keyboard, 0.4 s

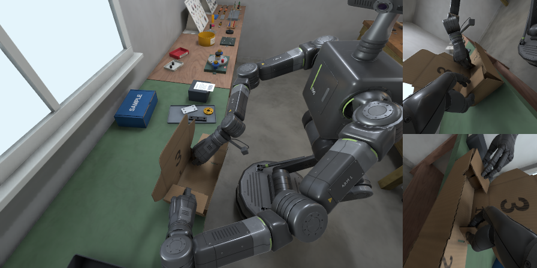R -15 659 441, -39 87 29, -63 -2 -78, 0, tips 14 42 120, 18 54 124, 7 53 122, -10 43 56, -22 41 51. L -64 618 213, -28 91 30, -27 23 -94, 34, tips 19 -51 119, 24 -101 125, 7 -99 125, -10 -40 66, -21 -39 60. Base. Camera 1489, 0 74 67, 100 0 0

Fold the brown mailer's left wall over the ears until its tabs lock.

L> d1 r2 x16
